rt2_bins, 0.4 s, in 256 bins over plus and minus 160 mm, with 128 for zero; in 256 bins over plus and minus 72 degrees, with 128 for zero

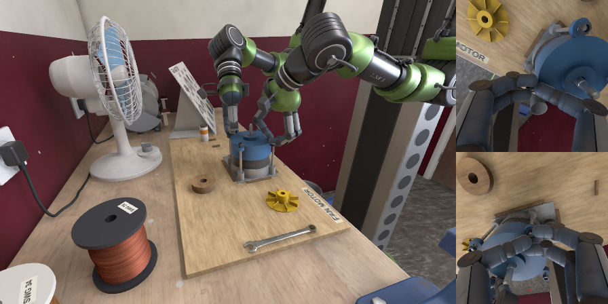R 543 40 107, 0 3 -100, -24 -97 -3, 0, tips 0 -9 126, 12 9 131, -12 -5 125. L 468 134 106, 4 -8 -100, 46 -88 9, 0, tips 0 12 128, 12 -2 130, -12 -7 130. Base. Camera 722 562 322, -27 -86 -44, -95 32 -3

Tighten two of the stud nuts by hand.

0 128 128 128 128 128 131 255 128 109 144 128 146 142 128 137 136 128 129 128 128 128 131 255 128 129 128 128 127 128 128 126 129 128 128 128
